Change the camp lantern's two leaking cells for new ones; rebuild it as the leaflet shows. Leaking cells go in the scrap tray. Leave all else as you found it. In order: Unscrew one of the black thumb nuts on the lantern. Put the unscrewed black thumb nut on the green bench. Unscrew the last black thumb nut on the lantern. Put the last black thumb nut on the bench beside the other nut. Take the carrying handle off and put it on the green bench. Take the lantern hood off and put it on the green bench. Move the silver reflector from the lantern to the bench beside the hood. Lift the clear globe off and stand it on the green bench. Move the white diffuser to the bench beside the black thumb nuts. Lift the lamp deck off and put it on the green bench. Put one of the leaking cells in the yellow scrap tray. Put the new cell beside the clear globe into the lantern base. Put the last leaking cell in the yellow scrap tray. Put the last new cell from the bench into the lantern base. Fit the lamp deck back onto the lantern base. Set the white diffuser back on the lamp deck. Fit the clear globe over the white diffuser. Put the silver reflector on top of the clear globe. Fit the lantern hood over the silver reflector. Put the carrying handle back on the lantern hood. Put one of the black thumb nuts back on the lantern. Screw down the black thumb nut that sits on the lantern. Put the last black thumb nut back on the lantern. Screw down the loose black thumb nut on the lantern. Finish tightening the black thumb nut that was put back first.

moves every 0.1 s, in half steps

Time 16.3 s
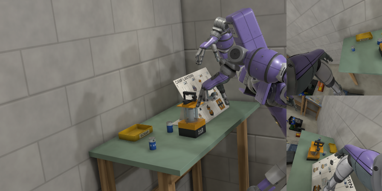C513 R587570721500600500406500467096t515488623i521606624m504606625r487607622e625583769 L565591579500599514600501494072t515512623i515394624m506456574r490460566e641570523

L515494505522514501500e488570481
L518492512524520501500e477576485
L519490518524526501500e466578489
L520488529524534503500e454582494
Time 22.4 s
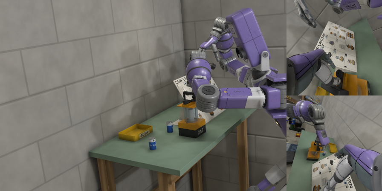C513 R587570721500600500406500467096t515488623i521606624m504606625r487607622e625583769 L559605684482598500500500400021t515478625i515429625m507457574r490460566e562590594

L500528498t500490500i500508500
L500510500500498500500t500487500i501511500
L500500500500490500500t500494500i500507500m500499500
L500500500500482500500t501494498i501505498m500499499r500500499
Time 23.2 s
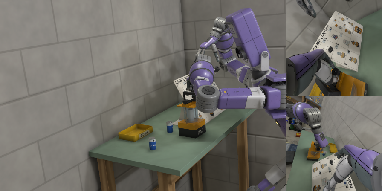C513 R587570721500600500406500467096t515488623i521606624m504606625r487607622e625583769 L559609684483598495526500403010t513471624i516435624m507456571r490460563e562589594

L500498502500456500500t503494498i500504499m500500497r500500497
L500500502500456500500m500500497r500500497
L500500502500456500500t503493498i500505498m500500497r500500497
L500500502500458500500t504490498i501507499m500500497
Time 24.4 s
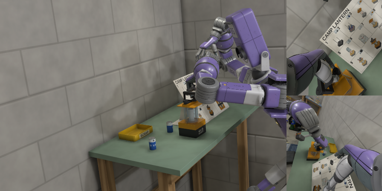C513 R587570721500600500406500467096t515488623i521606624m504606625r487607622e625583769 L559609684487599489568500426010t515470624i515436625m507455563r489457556e563582601

L499498504498446500500e520428533
L499498504498422500500t504486496i502510497e538392551
L499498504500406500500e558378565
L498498502500408500500e557408569
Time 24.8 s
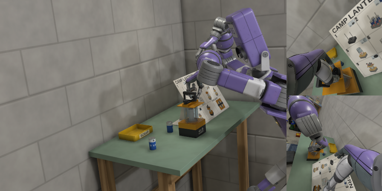C513 R587570721500600500406500467096t515488623i521606624m504606625r487607622e625582769 L559609684496598483596500472010t515471624i516436624m507455563r489457555e571562611

L496498501500422500500t503489497i501507498
L496498501500452502500t501496499i500503499
Lt500501500i500499500
L498498498500496500500t500501500i500499500
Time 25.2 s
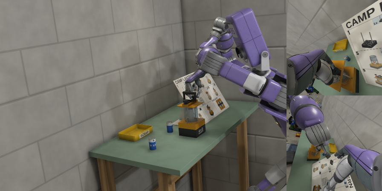C513 R587570721500600500406500467096t515488623i521606624m504606625r487607622e625582769 L558608684501598483600500509012t515472624i516436624m507455563r489457555e576557620

Lt500501500i500498500
Lt500502500i500497500
Lt500503500
L500502500500506500500t500502500i500499500
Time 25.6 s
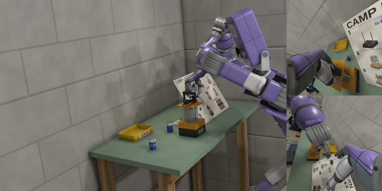C513 R587570721500600500406500467096t515488623i521606624m504606625r487607622e625583769 L558608684502598482599500510016t515475624i516433625m507455563r489457555e576557620

L502502502500528500500
L502500502500554498500
L502500500500578498500t500501500i500499500m500501503r500501503e478510432
L502500500502592500500i500498501m500501507r501501505
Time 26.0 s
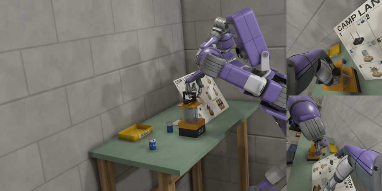C513 R587570721500600500406500467096t515488623i521606624m504606625r487607622e625583769 L558608684496598483596500474017t515476624i516432625m507456564r489458556e573558611

L504500501502600500500t500501500m500501507r501501505e474532413
L504500501500600498500t500501500m499500506r500501506
L502498500500602498500i500499500m499500504r500501505
L500498500502598500500i499499500r500501504
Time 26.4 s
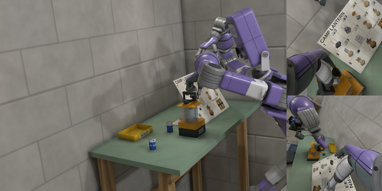C513 R587570721500600500406500467096t515488623i521606624m504606625r487607622e625583769 L559608685485598490552499415018t515477624i516430626m506457572r490459564e567568594

L500500500502588500500m500500502e486552462
L500500500500566498500t500498500i500503500r500500501
L500500500500540498500t500492500i500509500
L498500500500512500500t500489500i501513500
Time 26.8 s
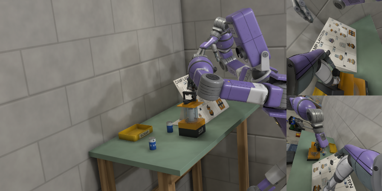C513 R587570721500600500406500467096t515488623i521606624m504606625r487607622e625583769 L559608685482598499504500400014t515474624i515433626m506457574r490460566e565577589

L500500500500476500500t500497500i500502499
L500500502500444500500t500496498i501506497m500500499r500500499
L498500502500420500500t501491497i501511496m500500497r500500497
L497498503500404500500t502488496i502513496
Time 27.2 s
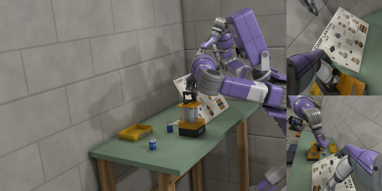C513 R587570721500600500406500467096t515488623i521606624m504606625r487607622e625583769 L559608685484598493539500408010t515471624i516435625m506457573r490460564e566570592

L497496503500398500500m500500497r500500497e525436567
L498496502500394500500t502488497i502513497m500500497r500500497
L498496502500396502500t502487497m500500497e532452589
L498496502500398502500m500500497r500500497
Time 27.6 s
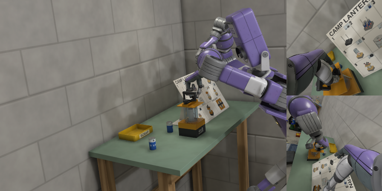C513 R587570721500600500406500467096t515488623i521606624m504606625r487607622e625582769 L558608685494599484592499461010t515472624i516437625m506456569r490460561e572559608

L498498500500412502500m500500497
L498498500500430500500t502490497i501509497
L498498500500460500500t501497499i500503499m500500501r500500501e517492536
L500498500498488500500t500501500i500499500m500500502
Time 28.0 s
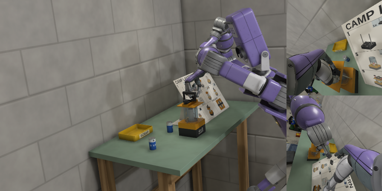C513 R587570721500600500406500467096t515488623i521606624m504606625r487607622e625582769 L558608685502599483599500511011t515473624i516437625m506456566r490460559e576556621

L502498500498524500500t500501500i500498500
L502500500500556500500t500501500i500498500r500500501
L502500498502582500500t500502500i500498500
L502500498500594500500t500504500i500495500m500500501r500500501
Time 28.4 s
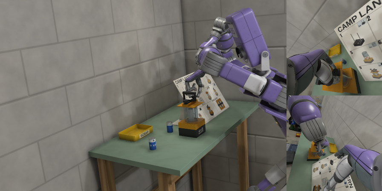C513 R587570721500600500406500467096t515488623i521606624m504606625r487607622e625583769 L558608685496598483597500475015t515475624i516433625m506456568r490460560e573557612

L504502499500600500500t500504500m500500502r500500503e472532412
L504502499500602498500t500502500i499497500m500500505r500500504
L502502498500604498500r500500504
L501502496500602498500t500499500m500500503e479560436
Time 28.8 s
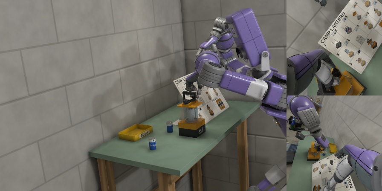C513 R587570721500600500406500467096t515488623i521606624m504606625r487607622e625583769 L559608685485598490553499415020t515478624i516429625m506457572r490460564e567567595

L501502496502588498500
L500500498502570498500t500497500i499503500m500500501r500500501
L500500500500542498500t500492500i500508500
L500500502500512500500t500489500i500512500
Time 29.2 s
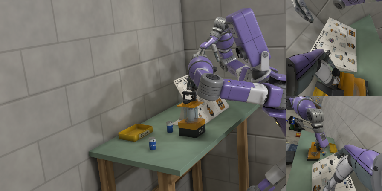C513 R587570721500600500406500467096t515488623i521606624m504606625r487607622e625583769 L559608685483598499504500400015t515474624i515432626m506457574r490460566e565576589

L500500502500476500500t500497500i500505500
L500500502500444500500t501497499i501505498m500500499r500500499
L500502502500420500500t502491497i502509496m500500497r500500497
L498500502500404500500t502487496i502513496e523432548
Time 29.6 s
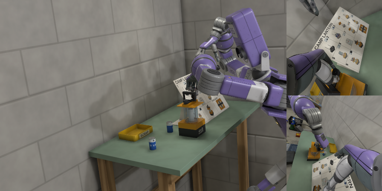C513 R587570721500600500406500467096t515488623i521606624m504606625r487607622e625583769 L559608685484599493539500408010t514471624i516436625m506457573r490460565e566570592

L498498502500400500500m500500497r500500497
L498496502500396502500t502487496i501514496m500500497r500500497
L498496502500396502500i502514496m500500497e532454589
L496498501500400500500m500500497r500500497
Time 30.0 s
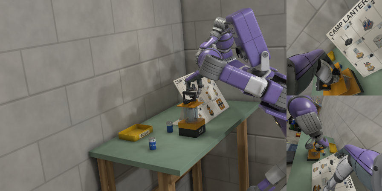C513 R587570721500600500406500467096t515488623i521606624m504606625r487607622e625583769 L558608685492598485588500452010t515471624i515436625m507456569r490460561e572558608

L496498499500412502500i502513496m500500497
L498496500500432502500t502489497i501509497
L500498500500460500500t500496499i500503499m500500501r500500501
L500498500500488500500t500501500i500499500m500500502
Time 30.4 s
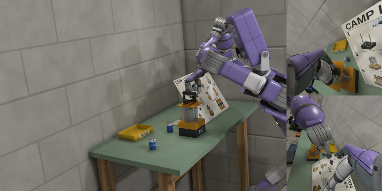C513 R587570721500600500406500467096t515488623i521606624m504606625r487607622e625582769 L558608685502599483599500511011t514472624i516436625m507456566r490460559e576557621

L500498500500524500500i500499500e498492481
L502498500500556500500t500501500i500498500r500500501
L502500498500582500500t500502500i500498500
L502502498500596500500t500504500i500496500
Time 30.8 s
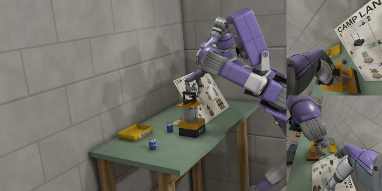C513 R587570721500600500406500467096t515488623i521606624m504606625r487607622e625582769 L558608685496598483597500475014t515474624i516433625m507456568r490460561e574557612

L504502499500602500500e472532412
L504502499500602498500t500501500i500497500m500500502r500500502
L504502499500604498500m500500504r500500503
L503502497500602498500m500500505r500500504
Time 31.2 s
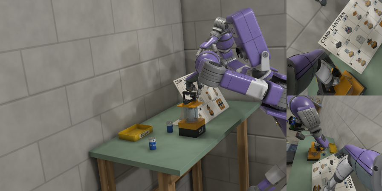C513 R587570721500600500406500467096t515488623i521606624m504606625r487607622e625583769 L559608685485598490553499415019t515477624i516430625m507457570r490460563e568566595

L499502496502588498500e483558455
L498502498502570498500t500497500i499502500m499500502r500500502
L500500500502542500500t500492500i499508500
L500500500500512500500t500489500i500512500m500500501
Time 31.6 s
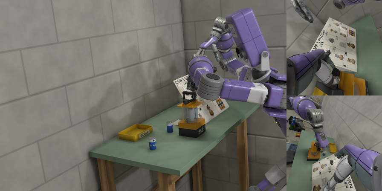C513 R587570721500600500406500467096t515488623i521606624m504606625r487607622e625582769 L559608685482598500504500400014t515473624i515432626m506457573r490460566e565576589

L500500502500476498500t500498500i500503500
L500500502500444498500t501495498i501506497m500500499r500500499
L500502502498420500500t502489496i502511496m500500497r500500497
L499498504500406500500t502487496i502513496e523432548
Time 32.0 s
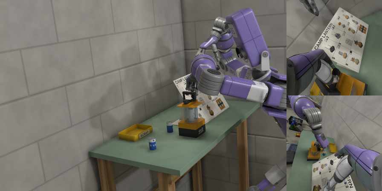C513 R587570721500600500406500467096t515488623i521606624m504606625r487607622e625582769 L559608685485599493538499408010t514471624i515435625m506457573r490460564e566570592

L499496504500396502500t502487496i502513496m500500497r500500497
L498496502500396502500m500500497r500500497
L498496502500396502500m500500497e532454589
L498496502500398500500m500500497r500500497
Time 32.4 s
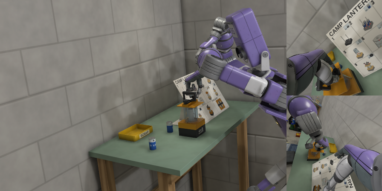C513 R587570721500600500406500467096t515488623i521606624m504606625r487607622e625582769 L558608685494599484592500460009t514471624i516436625m506456569r490460561e572558608

L498496502500410502500
L498498502500430502500t502490498i501509498m500500498
L498498500498460500500t500496499i500503499m500500501r500500501e517494536
L498496500498484500500t500501500i500499500
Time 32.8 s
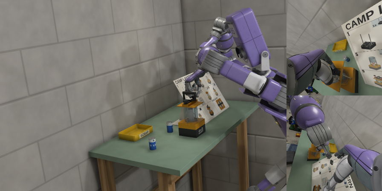C513 R587570721500600500406500467096t515488623i521606624m504606625r487607622e625583769 L558608685502599483599500511010t514472624i516436625m507456567r490460559e577556621

L500498500i500499500
Lt500501500i500498500r500500501
Lt500502500i500497500
Lt500503500i500497500
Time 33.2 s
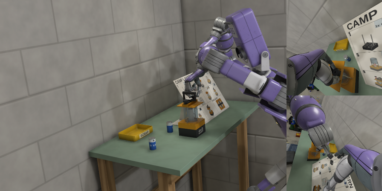C513 R587570721500600500406500467096t515488623i521606624m504606625r487607622e625583769 L558608685502598483599500513015t514474624i516433625m507456568r490460560e578555622

hold
L500500500500514500500t501502500i500498500m500500502r500500503
L502500500500538500500m500500504r500500504
L502500498500564500500m500500505r500500504
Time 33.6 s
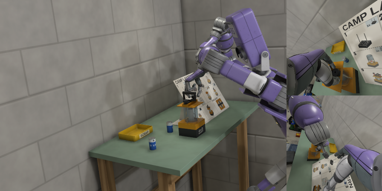C513 R587570721500600500406500467096t515488623i521606624m504606625r487607622e625583769 L558608686499598482600500493018t515476624i516430625m507457571r490460564e576555619

L502502498500586498500i499499500e473512423
L502502498500596498500r500500502
L504500499502600500500m500500501
L504500499502602498500e471550416
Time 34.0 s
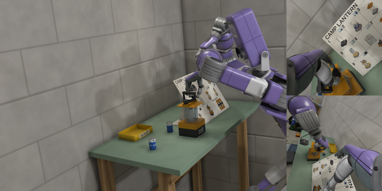C513 R587570721500600500406500467096t515488623i521606624m504606625r487607622e625583769 L559608685487598487571500429019t515477624i515429625m507457574r490460566e570561601

L503502497500602498500
L501502496500596498500
L498502498502580498500
L498500500502558500500t500496500i500504500
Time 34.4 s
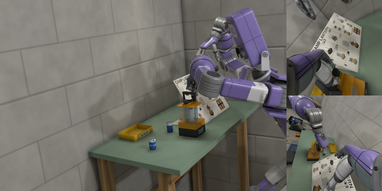C513 R587570721500600500406500467096t515488623i521606624m504606625r487607622e625583769 L559608685483598498513500401018t515476624i515429625m507457574r490460566e566573590

L500500500500528500500t500490500i500510500
L500500500500496498500t500489500i501511500e502492498
L500502500500462498500t500499500i500501500
L500502502498434500500t501495498i501505498m500500499r500500499
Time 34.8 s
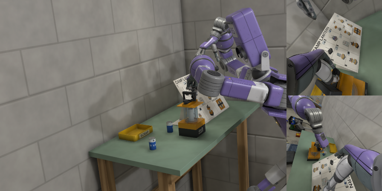C513 R587570721500600500406500467096t515488623i521606624m504606625r487607622e625582769 L559608685483599496525500403011t514471625i515434626m507457574r490460566e566572589

L498500502498414500500t502490497i502511496m500500497r500500497
L498498502500402500500t502488497i502513496e524436558
L498498502500398502500t502487496i502514496m500500497r500500497
L498498502500398502500m500500497r500500497
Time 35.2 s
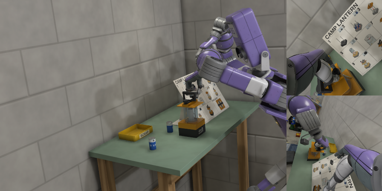C513 R587570721500600500406500467096t515488623i521606624m504606625r487607622e625583769 L559608685491598485583499444009t515470624i516435625m507456570r490460562e570560601

L496498501500396500500m500500497r500500497e534462591
L496498501500402500500m500500497r500500497
L498498500500418502500
L498498500500442502500t501492498i501507498
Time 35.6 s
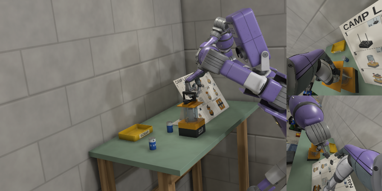C513 R587570721500600500406500467096t515488623i521606624m504606625r487607622e625583769 L558608685502599483600500508010t515471624i516436625m507456567r490460559e577555619

L498498498500472502500t500499500i500501500m500500501r500500501
L500498498500504500500t500501500i500499500
L500498500500538500500t500501500i500498500
L502500500500566500500t500501500i500498500m500500501r500500501e483498443
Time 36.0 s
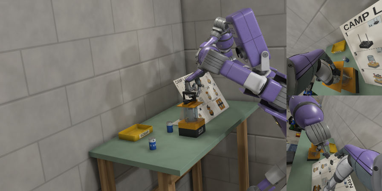C513 R587570721500600500406500467096t515488623i521606624m504606625r487607622e625583769 L558607685499598483600500497013t516473624i516434625m507456568r490460560e576555619

L504502499500588500500t500502500i500497500
L504502499500600500500t500503500
L502502498500602498500e470536412
L502500498500602498500m500500501r500500501
